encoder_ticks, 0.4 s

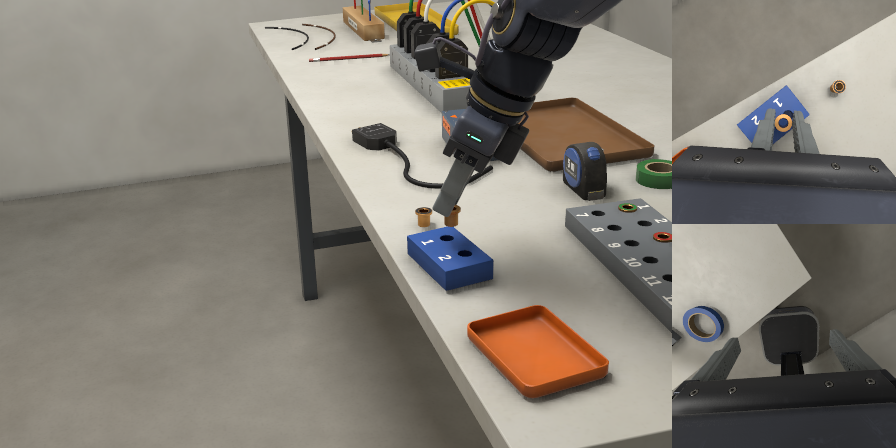R joints -38 35 -3 82 -15 75 40, 445 11 269, 0 0 -100, 0 -100 0, 110. L joints 37 40 -20 72 -24 37 55, 398 701 82, 1 41 -91, 100 -2 0, 21. Torso joints 523. Camera -483 474 488, 83 35 -43, 36 -93 -6
1619,2446,2010,2986,1878,2900,2505,110,2467,2505,1818,2867,1773,2464,2679,21,523

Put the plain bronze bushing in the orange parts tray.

1619,2446,2010,2985,1878,2900,2505,110,2395,2366,1734,3131,1705,2347,2740,0,523
